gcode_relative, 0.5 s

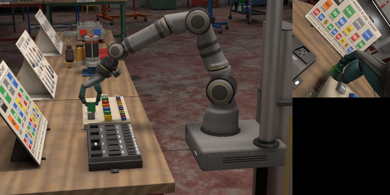R 535 -82 90, 0 0 -100, 100 1 0, 23, tips 13 20 104, 20 56 105, 5 56 105. Base. Camera 534 1672 628, -11 -95 -29, -99 12 -1

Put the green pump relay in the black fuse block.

G91 G1 X-2.4 Y118.5 Z-0.6 A-0.2 B0.0 C0.4 S8.2
